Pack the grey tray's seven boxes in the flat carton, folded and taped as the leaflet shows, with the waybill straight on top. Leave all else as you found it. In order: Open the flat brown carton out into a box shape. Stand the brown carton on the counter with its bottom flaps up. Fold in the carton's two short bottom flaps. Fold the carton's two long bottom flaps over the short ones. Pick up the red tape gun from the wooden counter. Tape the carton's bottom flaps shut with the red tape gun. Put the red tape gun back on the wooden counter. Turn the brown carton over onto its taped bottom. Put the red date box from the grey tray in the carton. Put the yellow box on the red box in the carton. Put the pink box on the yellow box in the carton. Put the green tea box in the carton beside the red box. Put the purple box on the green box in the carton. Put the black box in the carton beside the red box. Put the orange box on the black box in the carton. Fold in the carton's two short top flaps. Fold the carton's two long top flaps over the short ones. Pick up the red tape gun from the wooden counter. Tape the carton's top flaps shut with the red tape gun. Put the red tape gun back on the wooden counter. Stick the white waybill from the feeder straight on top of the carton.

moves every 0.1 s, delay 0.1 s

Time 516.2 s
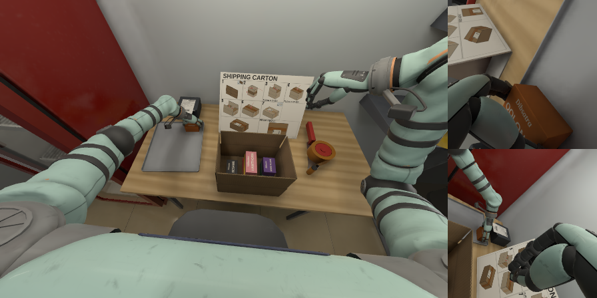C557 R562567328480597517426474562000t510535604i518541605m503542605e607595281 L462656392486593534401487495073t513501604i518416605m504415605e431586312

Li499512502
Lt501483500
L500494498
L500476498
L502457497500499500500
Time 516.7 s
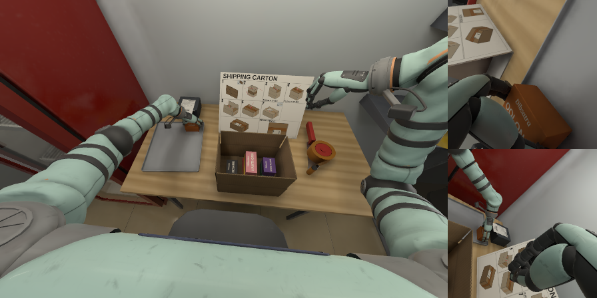C557 R562567328480597517426474562000t510535604i518541605m503542605e607595281 L462654391486593534401487495071t513500604i518416605m504416605e430586311

L508448489500494500500
L515446480500488499500
L522448473500483499500
L526450468499480499500
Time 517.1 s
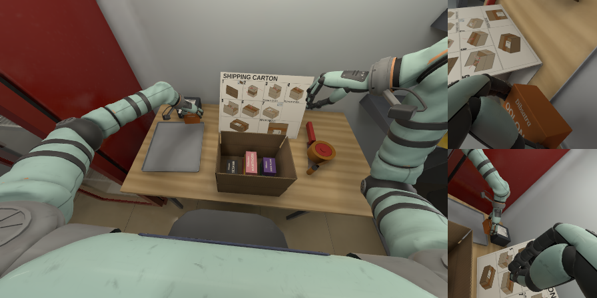C557 R562567328480597517426474562000t510535604i518541605m503542605e608595281 L467633386481593533403486482071t513500604i517416605m504416606e415577310

L528451467499479499500
L529451467499479499500
L530452466499478500500
L531455465500476500500
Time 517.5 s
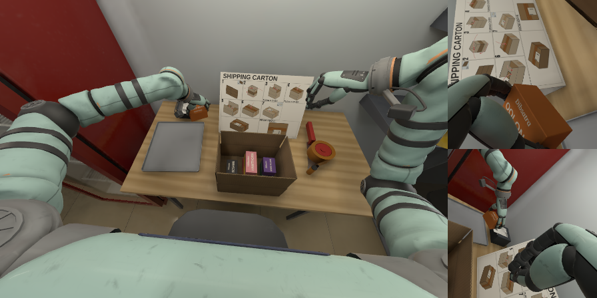C557 R562567329480597517426474562000t510535604i518541605m503542605e607595281 L478612372472593525413487452071t513500604i517416605m504416606e408565310

L534466461500473500500
L538477455499471500500
L541486453499469500500
L542494452500468500500
